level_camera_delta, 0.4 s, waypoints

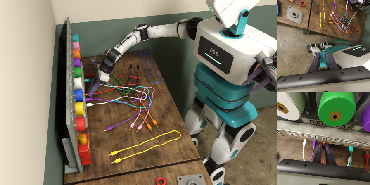R -262 884 1024, -53 84 -11, -21 0 98, 14. L 424 613 743, -23 91 34, -48 -41 78, 28. Base. Camera 953, 0 65 76, 100 0 0

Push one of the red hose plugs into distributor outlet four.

R471498494499500504486 L497500499500500500501 B500500500
